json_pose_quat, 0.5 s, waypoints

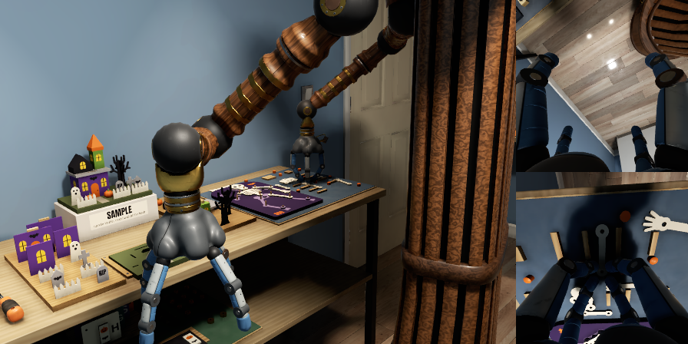R 553 -519 27, 0 0 -100, -44 90 0, 24, tips 0 -22 179, 22 0 179, 0 22 179, -22 0 179. L 217 617 127, 0 0 -100, 0 -100 0, 195, tips 0 110 179, 110 0 179, 0 -110 179, -110 0 179. Base. Camera -286 1164 559, 52 -81 -26, -85 -53 -4
{"right": {"position": [0.553, -0.519, 0.027], "rotation": [0.001, -0.227, 0.974, 0.001], "gripper": 0.024, "thumb": [0.000, -0.022, 0.179], "index": [0.022, 0.000, 0.179], "middle": [0.000, 0.022, 0.179], "ring": [-0.022, 0.000, 0.179]}, "left": {"position": [0.217, 0.617, 0.127], "rotation": [0.000, -1.000, 0.000, 0.001], "gripper": 0.195, "thumb": [0.000, 0.110, 0.179], "index": [0.110, 0.000, 0.179], "middle": [0.000, -0.110, 0.179], "ring": [-0.110, 0.000, 0.179]}, "base": [0.000, 0.000, 0.000]}

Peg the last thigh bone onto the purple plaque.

{"right": {"gripper": 0.007, "thumb": [0.000, -0.012, 0.179], "index": [0.013, 0.000, 0.179], "middle": [0.000, 0.014, 0.179], "ring": [-0.012, 0.000, 0.179]}}
